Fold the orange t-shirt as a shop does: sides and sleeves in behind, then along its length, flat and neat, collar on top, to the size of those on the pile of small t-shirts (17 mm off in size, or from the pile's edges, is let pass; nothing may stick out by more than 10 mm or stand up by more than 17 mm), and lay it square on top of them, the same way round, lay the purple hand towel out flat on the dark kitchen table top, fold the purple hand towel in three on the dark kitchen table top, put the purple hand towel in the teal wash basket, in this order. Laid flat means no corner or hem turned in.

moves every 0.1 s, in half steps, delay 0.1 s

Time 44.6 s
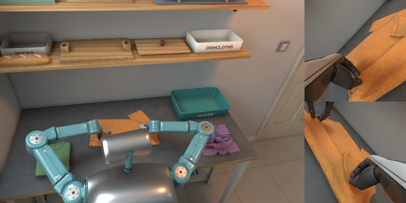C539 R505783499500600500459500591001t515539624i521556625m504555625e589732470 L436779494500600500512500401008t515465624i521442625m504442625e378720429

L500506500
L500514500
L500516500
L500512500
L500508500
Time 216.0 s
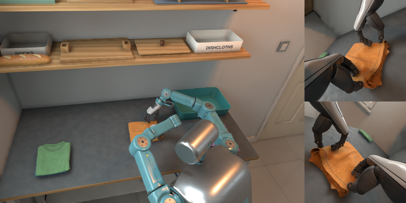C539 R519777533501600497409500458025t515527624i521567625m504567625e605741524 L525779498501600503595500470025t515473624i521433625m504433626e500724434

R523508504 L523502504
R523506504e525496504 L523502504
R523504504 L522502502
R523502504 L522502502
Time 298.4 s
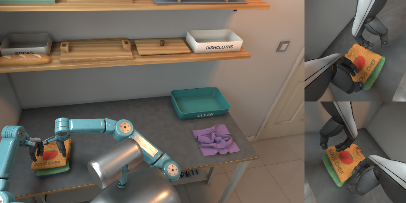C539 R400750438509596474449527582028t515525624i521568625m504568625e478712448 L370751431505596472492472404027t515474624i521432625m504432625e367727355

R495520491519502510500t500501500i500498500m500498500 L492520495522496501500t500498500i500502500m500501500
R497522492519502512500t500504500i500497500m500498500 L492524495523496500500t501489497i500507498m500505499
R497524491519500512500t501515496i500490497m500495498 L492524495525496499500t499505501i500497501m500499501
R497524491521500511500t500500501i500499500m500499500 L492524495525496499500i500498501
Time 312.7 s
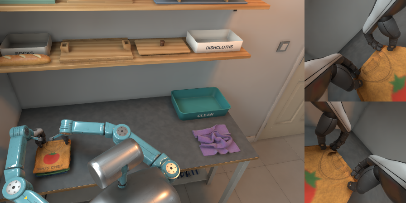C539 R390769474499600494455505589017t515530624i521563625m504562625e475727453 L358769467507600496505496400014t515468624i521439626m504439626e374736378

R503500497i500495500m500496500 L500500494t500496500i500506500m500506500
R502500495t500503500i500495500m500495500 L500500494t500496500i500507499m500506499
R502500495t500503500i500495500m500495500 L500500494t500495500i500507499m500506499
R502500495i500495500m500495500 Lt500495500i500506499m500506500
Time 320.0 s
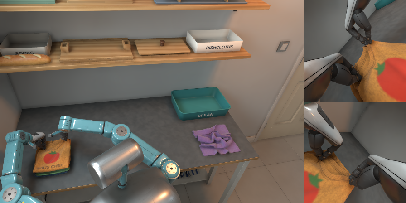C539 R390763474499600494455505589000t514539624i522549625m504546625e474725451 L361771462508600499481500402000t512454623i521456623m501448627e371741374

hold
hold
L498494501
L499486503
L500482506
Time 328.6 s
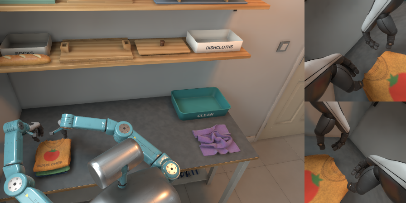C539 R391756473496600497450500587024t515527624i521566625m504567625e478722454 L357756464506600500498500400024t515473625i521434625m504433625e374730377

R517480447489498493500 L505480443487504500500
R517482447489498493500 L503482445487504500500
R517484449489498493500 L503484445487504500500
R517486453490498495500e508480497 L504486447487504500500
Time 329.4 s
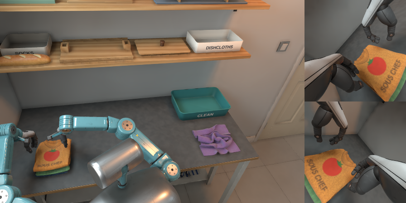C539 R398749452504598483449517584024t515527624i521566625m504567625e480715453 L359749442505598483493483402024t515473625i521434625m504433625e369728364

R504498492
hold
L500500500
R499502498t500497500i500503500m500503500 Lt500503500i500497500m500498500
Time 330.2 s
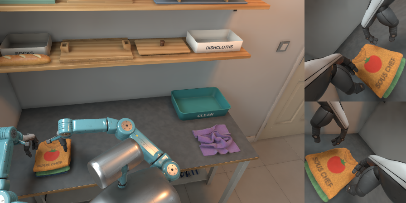C539 R398752449503599485450514585042t515518624i521576625m504576626e479715452 L361752439505599485495485401042t515481625i521425625m504424625e368729360

R492526484510504503500 L515526488509492501500e489516453
R492530484510504503500 L512530487511492500500
R494532483510504505500 L512532487511494502500
R496532489510504505500 L509534490511494502500
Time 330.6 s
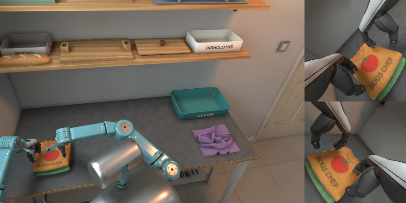C539 R396759445499600493453506588047t515516624i521578625m504578626e477718451 L364759437504600494501494400047t515485625i521422625m504422625e364734349

R498532494508504504500 L506532493509494501500
R499532496508504504500 L503532497507494502500
R499532498 L500532500504498500500
R499530498 L500530500502500499500
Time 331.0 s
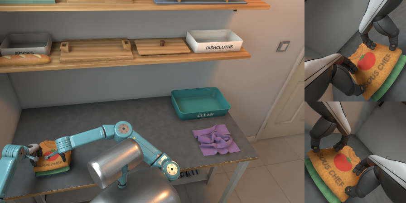C539 R396765444497600498455500589047t515516624i521578625m504578626e477720451 L365765436503600499505499400047t515485625i521422625m504422625e364738344

R500528500 L499528498
R501524502 L500524500
R500514500 L500514500
R500506500 L500506500
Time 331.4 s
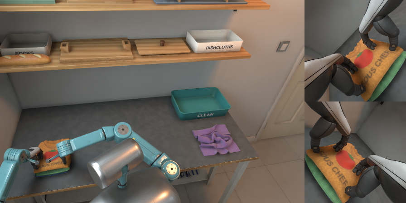C539 R395770444497600498455500589047t515516624i521578625m504578625e476723452 L365770436503600500504500400047t515485625i521422625m504422625e364740342

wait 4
R500502500 L500502500
R500504500i500501500 L500504500m501500500
hold
R500504500t500499501 L500504500
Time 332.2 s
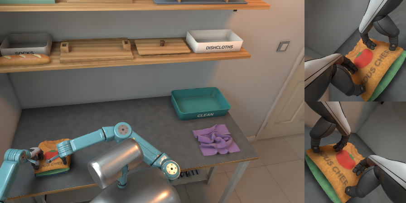C539 R396771444497600498455500589047t515516624i521578625m504578625e476723452 L365771436503600500504500400047t515484625i521422625m504422625e363741342

R500504500 Lt500501499
L500504500
R500506500 Li501499500m500499500
Rt499499500 L500504500
Rt499499499 L500506500m499499500
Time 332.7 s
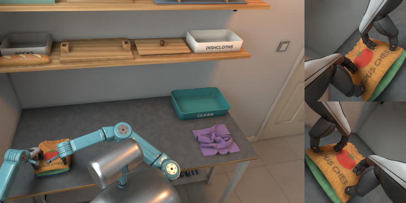C539 R396771444497600499455500589047t515516625i521578625m504578625e476723452 L365771436503600500504500400048t515485624i521422625m505422625e363741342

Lt500500501
hold
hold
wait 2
R498490501 L498490501
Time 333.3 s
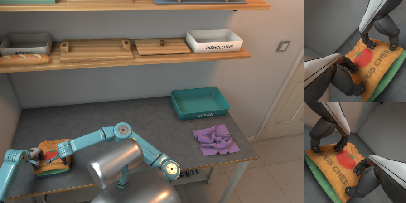C539 R396771444496600499455500589048t515515624i521578625m504578625e476723452 L365771436503600500504500400048t515484624i522422625m504421625e363741342

R498474501 L498472501t501501500i499500500
R500460500497500499500i501500500 L500460500
R503454501i500499500 L500454500497502499500m500501500
R502454506493498498500 L495454504493504498500t499500500
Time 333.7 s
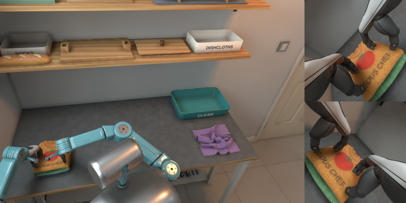C539 R396765444497600497455501589048t515515624i522578625m504578625e476721452 L365765436503600500504499400049t516485624i521422625m504421625e364739343

R504456511490498495500 L489454510489506498500
R509456518487496494500 L483456513486506497500
R509458520488496496500 L481458513488506496500
R512464521490498497500e515482507 L480462514490506497500
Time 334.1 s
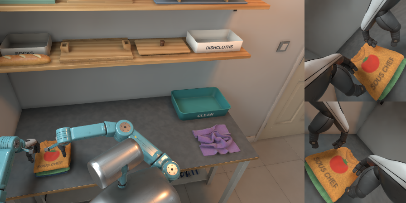C539 R397755447500599490453509588048t515515624i521578625m504578625e477718451 L362755437506599491500491400048t515485624i521422625m504422625e365734351

R511470519490498497500e512478504 L481468513491504499500
R507482514e507488502 L488482509
Re501494502
L498500501500500500500
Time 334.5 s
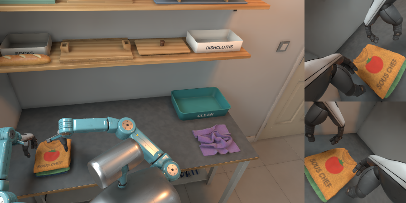C539 R399750450502599485452514587048t515515624i521578625m504578625e480714452 L359750439506599486497486401048t515485624i521422625m504422625e367729360

hold
hold
R518496508500498500500t500503500i500497500m500497500 L513498501500496500500t500497500i501503500m500503500
R537494518499494498500t501505500m500498500 L528494500498490501500t501496500m500501500
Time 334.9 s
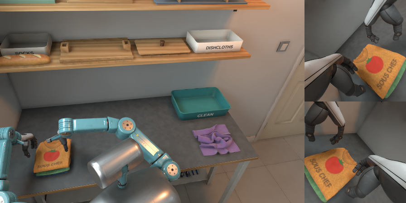C539 R400750450502599485451514586047t515515624i521577625m504578625e481714454 L360750439507599486498486401047t515484624i521422625m504423625e367729360

R549492529497494499500t501515498i500491499m500495499e544490545 L537492501498488501500t501485498i500509499m500505499
R550492531497492499500t500501500i500499500m500499500e553478540 L539492503497486499500t500497500i500502500m500501500e501494497
R553490529499492498500i500502500e557480539 L541492502497486499500t500502500i500499500e502488499
R557490532499492498500e555490539 L544492503498484501500e502488499
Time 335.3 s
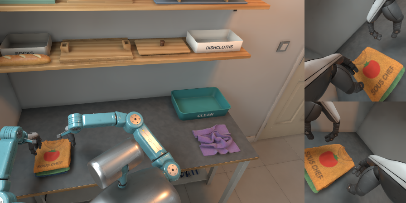C539 R411748456504599484447515583038t515521624i521573625m504575625e492711463 L368748440508598485508484402037t515478624i521427625m504425625e368727359

R560488535497492499500e558496541 L546488502498484501500e504484499
R562488535497490499500 L546488502497484499500
R564488534497490497500 L548488502497484499500t500501500
R563490537499492496500 L548490504497482499500
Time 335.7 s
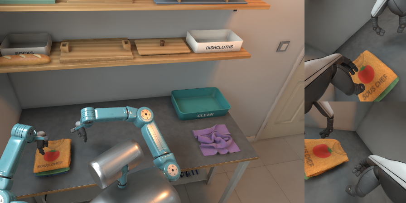C539 R424745464506598483441517579041t515519624i521575625m504575625e505711472 L379746441510598484520483404041t515481624i521425625m504425625e369724360

R563488537499492498500 L548488502498482501500
R562488535497490499500 L548488502498484501500
R561490533497490497500e561504520 L546490502497484499500
R559490534497492497500e559500515 L544490503496484500500
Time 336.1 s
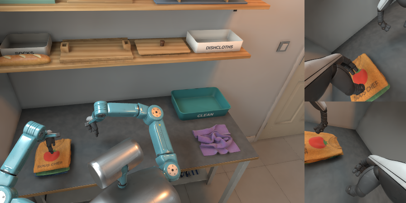C539 R438743472508598482436519575041t515519624i521575625m504575625e518712478 L389743441512598485532481407041t515481624i521425625m504425625e370721362

R554490531499492498500e552504513 L541492502496486500500
R552490530499492498500 L539490503498486501500
R546492528499494498500 L535492502500488500500
R541494523497494499500 L530494502498490501500
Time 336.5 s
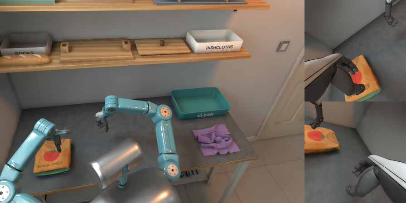C539 R449741478510598482433520571041t515519624i521575625m504575625e529714480 L397741442514598484542480411041t515481624i521425625m504425625e373717366

R525496514 L520494501498494501500
hold
R500500500
hold
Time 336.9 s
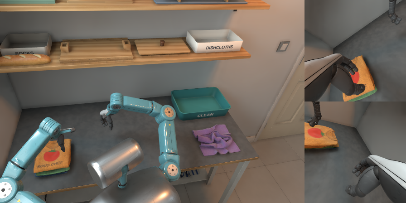C539 R452740480511598481431521570041t515519624i521575625m504575625e532714481 L400740442514598484544479413041t515481624i521425625m504425625e374716367

hold
B499496498
B496490496
L503500501 B493483493
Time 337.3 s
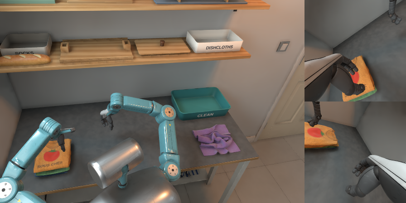C539 R455741481511598481432521570041t515519624i521575625m504575625e535714481 L402741443514598484544479413041t515481624i521425625m504425625e376716369

B491476490
B488470488
B486464485
B483459483
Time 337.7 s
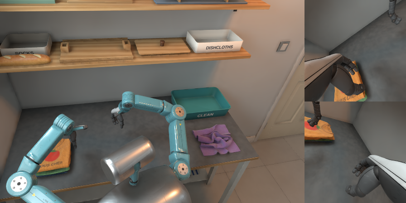C539 R473740486510598481435521573041t515519624i521575625m504575625e553714484 L419741450513598483540479411041t515481624i521425625m504425625e390716377

B481454481
B479449478
B477445476
B476442476
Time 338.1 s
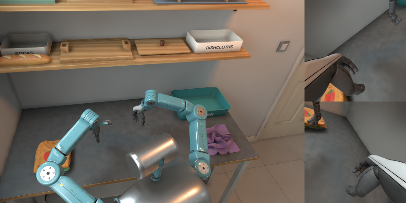C539 R506740494509598480440521577041t515519624i521575625m504575625e586714486 L450741462512598482534479408041t515481624i521425625m504425625e416716390

B475439475
B474437474
B474436473
B473436473
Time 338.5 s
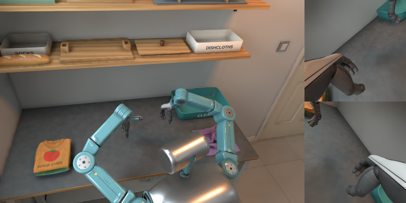C539 R548740501507598480446521581041t515519624i521575625m504575625e626714486 L489741473510598481527479406041t515481624i521425625m504425625e450716405

B473436473
B474437473
B475439474
B476441475
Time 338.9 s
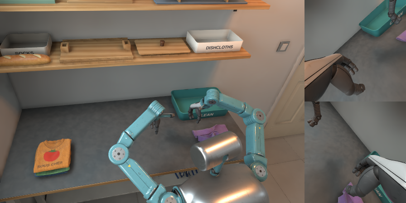C539 R591740504505598479453521586041t515519624i521575625m504575625e668714483 L530741481509598481519479404041t515481624i521425625m504425625e485716416

B477444477
B478448478
B480452480
B483457482
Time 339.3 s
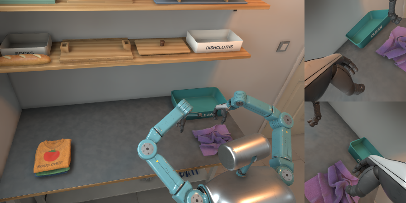C539 R627740503504598479459521589041t515519624i521575625m504575625e702714477 L564741485507598480512479403041t515481624i521425625m504425625e515716423

B485462484
B487468487
B490475489
B493482492
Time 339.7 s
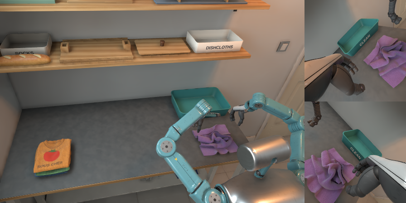C539 R649740502503598479463521590041t515519624i521575625m504575625e723714473 L586740486506598480508479403041t515481624i521425625m504425625e534716427

B495488495
hold
hold
hold
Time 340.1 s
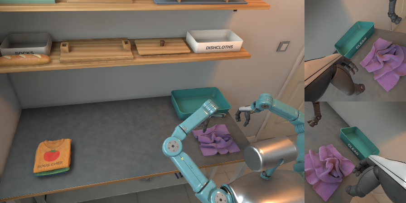C539 R653740501503598479464521591041t515519624i521575625m504575625e727714472 L590741486506598480507479402041t515481624i521425625m504425625e538716427

hold
hold
hold
hold
R501516491503498501500 L507516495503502501500
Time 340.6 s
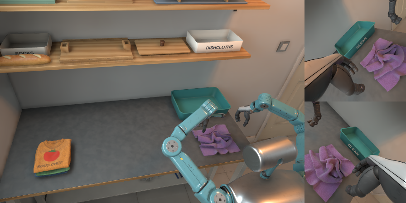C539 R653740501503598479464521591041t515519624i521575625m504575625e727714472 L590741486506598480507479402041t515481624i521425625m504425625e537716427

R501532485507496502500t501508499i500495499m500497499 L516532490507504502500t500492499i500504500m500502500
R501544480509496501500t500502500i500498500m500498500 L519544487509504501500t500498500i500501500
R502548478509496501500t501507500i500496500m500497500 L518546485509504501500t500493499i500504499m500503499
R502550476509496501500t501516497i500490499m500494499 L522550483510504503500t501483497i499511498m500507499
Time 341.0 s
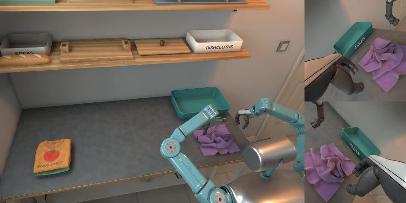C539 R653748498502599484461516591035t515522624i521572625m504573625e732718472 L593748484505599484505484401035t515478624i521427625m504427625e535720427

R502552476511496502500t500502500i500498500m500499500 L524552483510504503500t500498500i500501500m500501500
R501554474511496502500t499493501i500504501m500502501 L522556483510504503500t500507501i500496501m500498501
R501556474509494501500i500506501m500503501e518520498 L522554483510506503500
R502552476509494501500e518514496 L524552483510506503500
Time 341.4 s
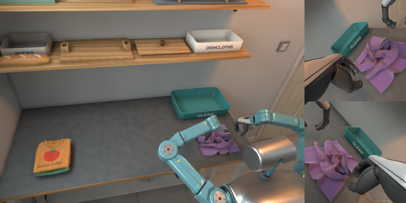C539 R654757494501600491459509591028t515527624i521569625m504571625e735722471 L597758482502600491503491400028t515473623i521430625m504429625e533724427

R502548478510496503500e516518496 L522548485510504503500e497514503
R502544478510496503500 L519544487509504501500e499512503
R501538480507496502500 L515538488507504502500
R500524489 L508524493504502500500
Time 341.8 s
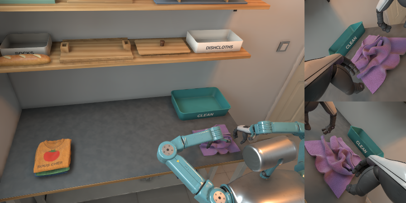C539 R654768489500600498455501589036t515521624i521572625m504573626e739726471 L602768479500600498499498400036t515478624i521428625m504427625e533727428

R499506498502500499500 L504506499
hold
R500500500
R500502500t500503500i500497500m500497500 L500502500t500498500i500502500m500503500
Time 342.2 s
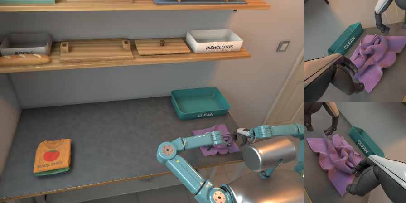C539 R654771488500600500455500589036t515521624i521572625m504573626e739728471 L603771478500600500498500400036t515478624i521428625m504427625e533729428

R501510497t501507499i500496499m500497499 L501510497t500496500i500501500m500501500
R503518497t500502500i500498500m500498500 L500518494t501486498i500508499m500505499
R503524497t500507499i500496499m500498499 L500524494t500499500i500501500m500501500
R501526497t500499500i500500501m500499500 L500526496t500490498i500507499m500505499
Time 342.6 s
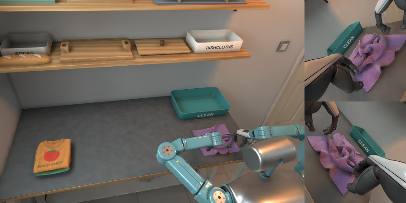C539 R654774487500600500455500589029t515525624i521569625m504570625e739729471 L603774477500600500498500400024t516470623i521432625m504431625e533730428

R500528500i500501500 L499528498t499506501i500498501m500499500
R500528500 L498528501m500499500
R499526503 L499526503
R499522503 L500522504
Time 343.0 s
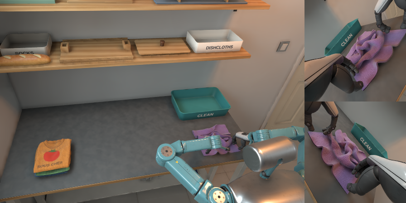C539 R654780487500600500455500589029t515525624i521569625m504569625e739733472 L603780477500600500498500400029t515475624i521431626m504431625e532734429

R499512503
R500504500 L501504502
L500500500
hold
hold
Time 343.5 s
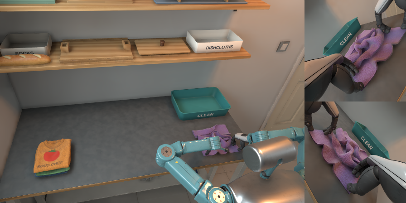C539 R654782488500600500455500589029t515525624i521569625m504569625e739734472 L603782477500600500498500400030t515476624i521431626m504431625e532735429

hold
R500502500
R500504500 L500502500
R500506500 L500506500
R500506500 L500506500
R500506500 L500506500
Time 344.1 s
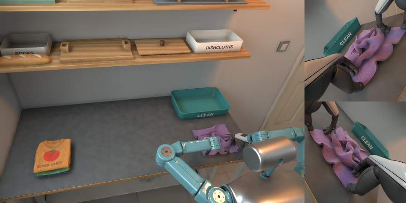C539 R654783488500600500455500589029t515525624i521569625m504569625e739734472 L603782477500600500498500400030t515476624i521431626m504431625e532735429

R500506500 L500506500
R500506500m500501500 Lm500500501
R500506500t500499501
R500506500i500500501 L500506500
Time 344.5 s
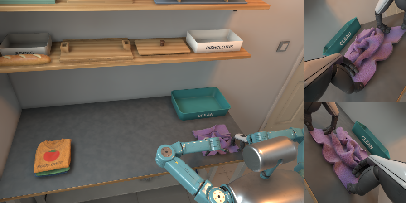C539 R654783488500600501455500589029t515525624i521569625m504569625e739735472 L603783477500600501498501400030t515476624i521431626m504431625e532736429

Rm500501501 Lm501499500
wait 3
Rt500505500i500494500m500496501 Lt500495501i500505500m500504501
R499506503t500506500 L501506502t500495500m500504500
Ri500493500m500495500 L500506504t500494500i500506500m500505500
